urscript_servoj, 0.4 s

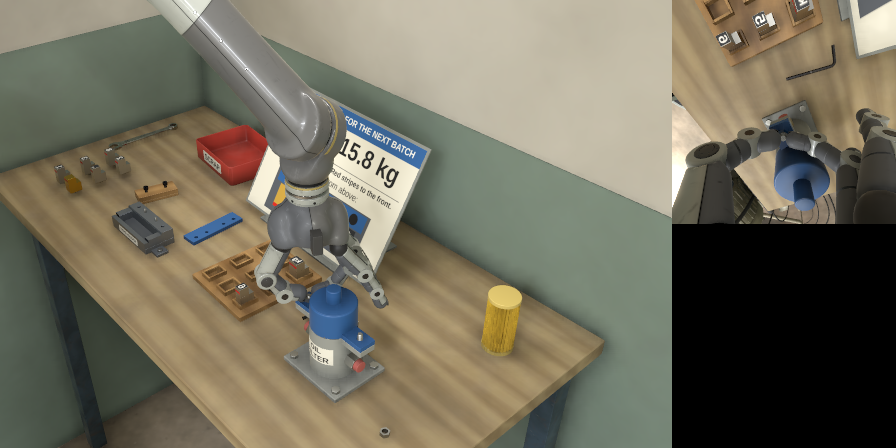R joints 4 62 -43 92 38 57 -56, 554 -329 100, 0 0 -100, 88 -48 0, 6, tips 0 -16 158, 30 101 173, 0 13 160, -30 101 173. Torso joints 927. Base. Camera -11 -1001 818, 56 61 -56, 74 -68 0
servoj([0.0619, 1.0854, -0.7567, 1.6015, 0.6694, 0.9982, -0.9710])
rq_move(246)
set_thumb([0.000, -0.016, 0.158])
set_index([0.030, 0.101, 0.173])
set_middle([0.000, 0.013, 0.160])
set_ring([-0.030, 0.101, 0.173])
set_torso([0.927])
set_base([0.000, 0.000, 0.0000])

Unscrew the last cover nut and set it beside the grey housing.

servoj([0.1869, 0.9946, -0.5569, 1.6124, 0.4811, 0.8687, -1.6295])
rq_move(255)
set_thumb([0.000, -0.011, 0.155])
set_index([0.030, 0.095, 0.176])
set_middle([0.000, 0.002, 0.154])
set_ring([-0.030, 0.095, 0.176])
set_base([0.000, 0.000, -0.0003])
